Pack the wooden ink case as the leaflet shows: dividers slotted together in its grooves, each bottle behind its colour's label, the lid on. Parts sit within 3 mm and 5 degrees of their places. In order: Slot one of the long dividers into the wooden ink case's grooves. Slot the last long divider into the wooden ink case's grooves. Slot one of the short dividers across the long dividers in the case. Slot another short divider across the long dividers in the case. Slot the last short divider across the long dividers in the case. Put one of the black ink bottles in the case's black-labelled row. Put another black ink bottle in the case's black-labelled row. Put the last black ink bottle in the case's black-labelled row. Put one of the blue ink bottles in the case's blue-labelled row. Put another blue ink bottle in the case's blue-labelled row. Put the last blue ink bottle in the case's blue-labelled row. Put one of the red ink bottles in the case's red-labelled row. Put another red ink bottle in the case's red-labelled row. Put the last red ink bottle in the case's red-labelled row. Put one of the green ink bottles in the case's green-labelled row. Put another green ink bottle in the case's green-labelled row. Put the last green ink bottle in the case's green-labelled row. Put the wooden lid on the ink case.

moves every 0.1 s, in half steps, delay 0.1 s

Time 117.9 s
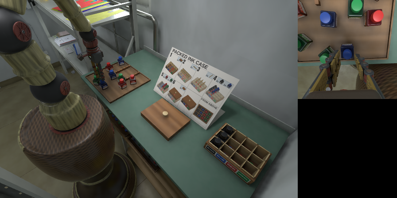C545 R422649452500600501567501425038e413495390

R500498497
hold
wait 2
R498512496
R497528497498500499500
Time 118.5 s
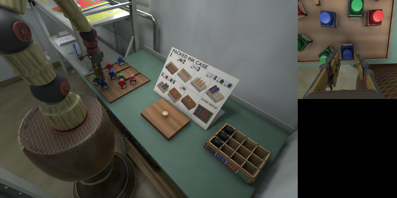C545 R422649452500600501567501425038e413495391

R498530499
R498522499500500500477
R498512496
R499504494
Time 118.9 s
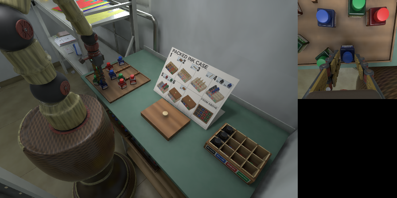C545 R421656453500600500567500425038e413498396

hold
hold
hold
hold
